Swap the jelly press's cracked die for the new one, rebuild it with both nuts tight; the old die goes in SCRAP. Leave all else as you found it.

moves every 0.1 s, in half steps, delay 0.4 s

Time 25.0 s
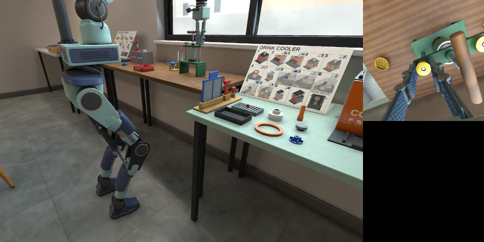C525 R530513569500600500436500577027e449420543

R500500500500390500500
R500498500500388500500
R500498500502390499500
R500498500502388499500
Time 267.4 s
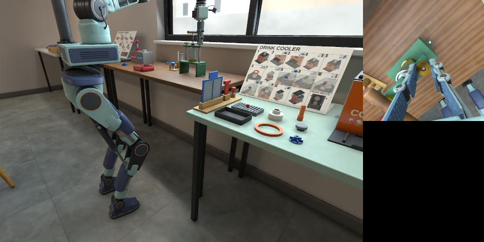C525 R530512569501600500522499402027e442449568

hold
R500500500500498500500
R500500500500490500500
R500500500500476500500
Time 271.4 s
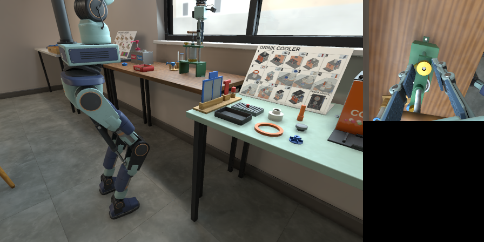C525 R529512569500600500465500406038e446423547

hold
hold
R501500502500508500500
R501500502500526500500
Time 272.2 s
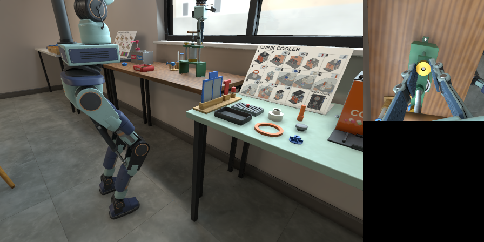C525 R529512569500600500460500408027e446423547

R501500502503610501500
R501502502500612500500
R501502502500612500500
R501502502500612500500
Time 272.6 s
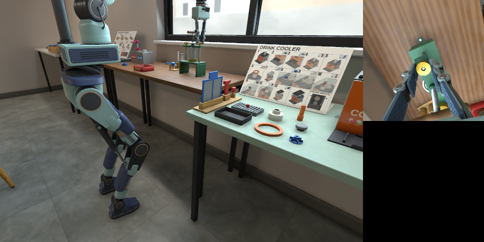C525 R529512569500600499413500450027e445425551

R501502502500612500500e494524524
R501502502503610501500
R501502502503610501500
R501502502503612501500
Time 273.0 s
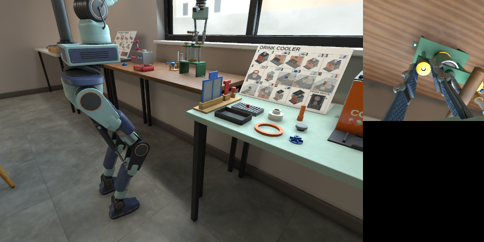C525 R529512569500600500405500532027e444428555

R502502499501612502500
R502502499501612502500
R502502499502610499500
R500502500502612499500
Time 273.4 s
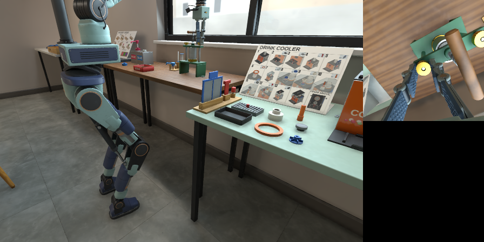C525 R529512569500600500459500591027e442433559

R500502500502614499500e500526517
R500502500502612499500
R500504500502610499500
R500504500502612499500
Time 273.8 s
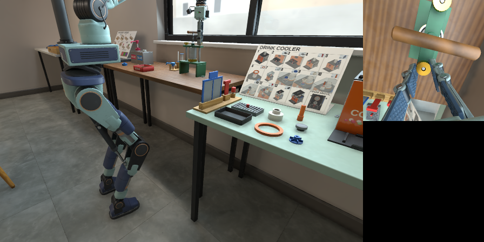C525 R529512569500600499540500592027e442437562

R500504500502614499500
R500504500500610500500
R500504500500612500500
R499504498502612499500
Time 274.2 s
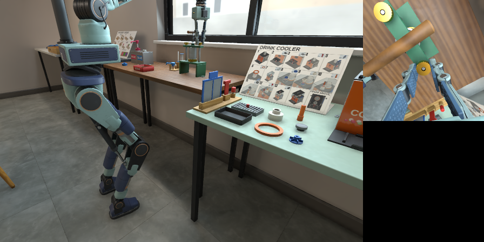C525 R529512569500600500595500531027e442442565

R499504498503612501500
R500504500501610502500
R500504500501596502500e503524508
R500504500501570502500
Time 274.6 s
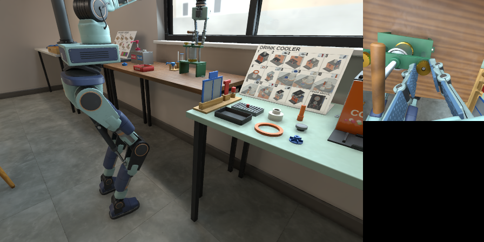C525 R529512569500600500587499451027e442445567

R500504500500538500500
R500504500500516500500
hold
hold
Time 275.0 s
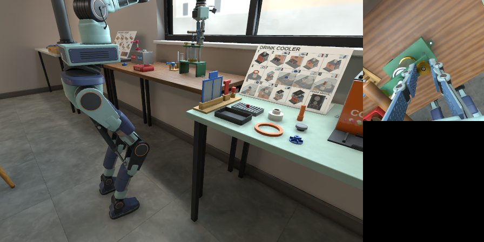C525 R530512569500600500531500405027e442449568

R500504500500498500511
hold
hold
hold
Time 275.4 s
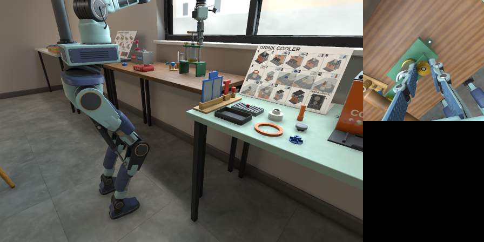C525 R530512569500600500519499402027e442450568

R499500498500498500500
R499500498500482500500
R500500500500462500500
R500498500500430500500
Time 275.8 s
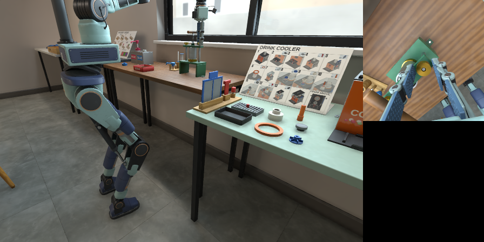C525 R530513569500600500520499402038e442450569

R500498500500404500500
R500500500500392500500
R500500500500388500500
R500500500499388498500
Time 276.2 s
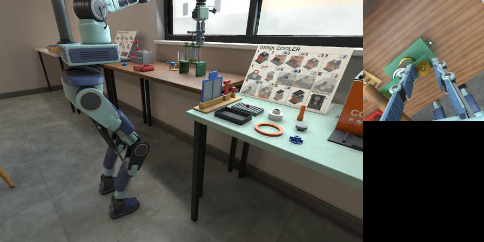C525 R529513569500600500539500408038e442450568

R500500500499388498500
R500500500497390499500
R502500499497388499500e502488493
R500498500500388500500
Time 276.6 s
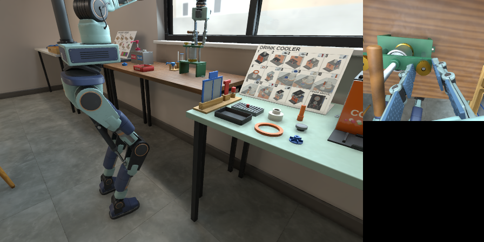C525 R529513569500600500594500465038e442446567

R500500500500388500500
R500500500499390498500
R501500502499390498500
R500498500500388500500
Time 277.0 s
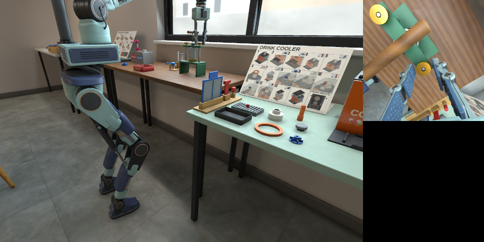C525 R530513569500600500589500546038e442442565

R500498500498388501500
R500500500499388498500
R500500500499388498500
R500498500499390498500e502484489
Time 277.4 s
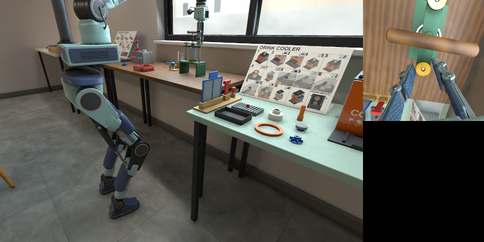C525 R529513569500600500526500597038e442438563

R500500500500388500500
R500500500500390500500
R502500499499388498500
R500498500499388498500
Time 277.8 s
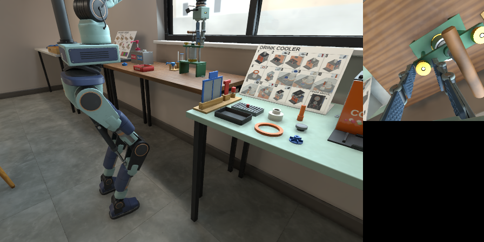C525 R529513569500600500445500584038e443433559

R500500500497388499500
R500500500498388501500
R500500500500390500500
R500498500500390500500
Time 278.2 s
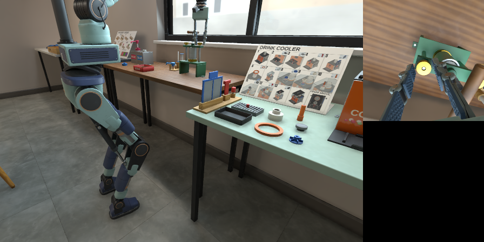C525 R530513569500600500401500516038e443429556

R500498500499394498500
R500500500500420500500
R500500500500446500500
R502500499500472500500
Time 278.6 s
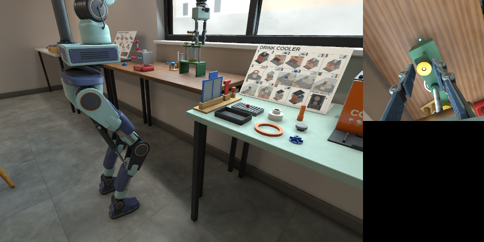C525 R530513569500600500422500437038e445425551

hold
hold
R500500500500500500462
hold
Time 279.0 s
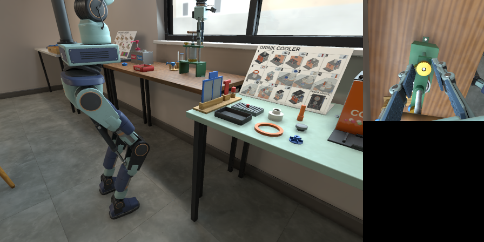C525 R530513569500600500465500406038e446423547

hold
hold
hold
hold
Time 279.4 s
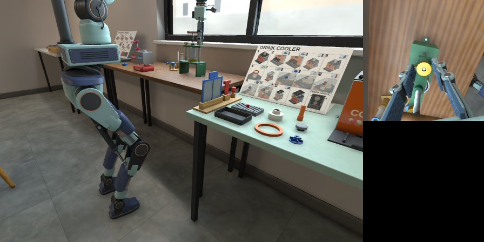C525 R530513569500600500467500406034e447423547

R501500502500504500500
R501500502500520500500
R501500502500542500500
R501500502500572500500
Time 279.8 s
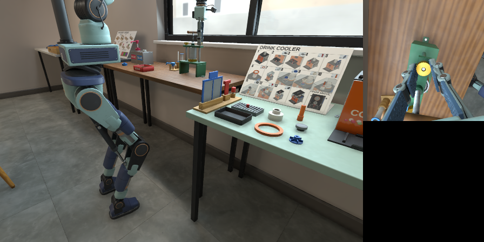C525 R530513569500600500467500406027e447423547

R501500502502598499500e490516525
R501500502502610499500
R501500502500612500500
R501500502502612499500
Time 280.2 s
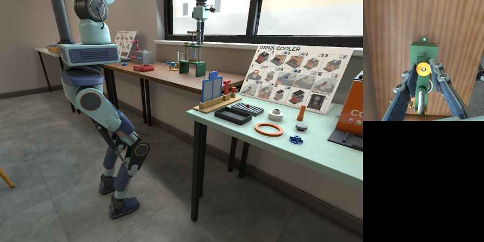C525 R530513569500600500447500415027e446423548

R501500502502612499500
R501500502503614501500
R501502502503614501500
R501502502501612502500
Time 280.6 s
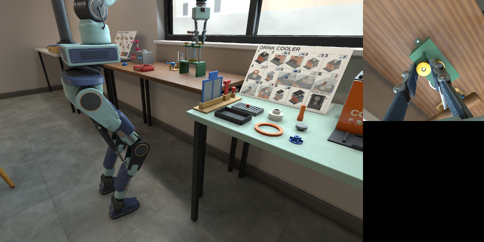C525 R529513568500600499402500479027e444427553

R503502501501614502500
R503502501503614501500
R503502501502614499500
R503502501502612499500
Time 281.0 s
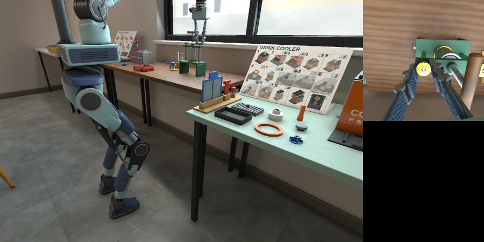C525 R529513568500600500419500558027e443430557

R503502501502612499500
R503502501502614499500e500526517
R502502499502612499500
R502502499502614499500
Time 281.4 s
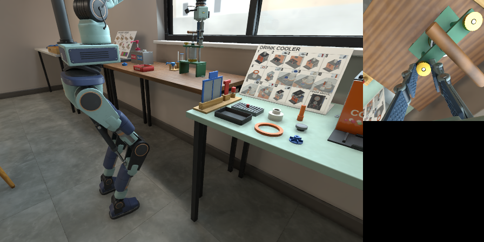C525 R529513569500600499489501599027e442435560

R502502499502612499500
R502502499502612499500
R501502497502610499500
R501502497502610499500
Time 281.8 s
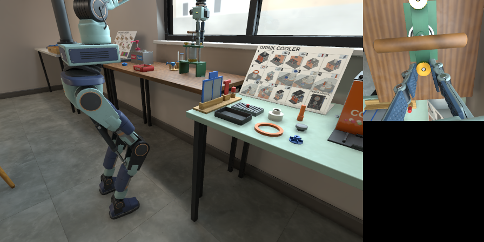C525 R529513569500600499566501575027e442440564

R501502497502612499500
R501502497500612500500
R499502498500612500500e500524511
R499504498500614500500
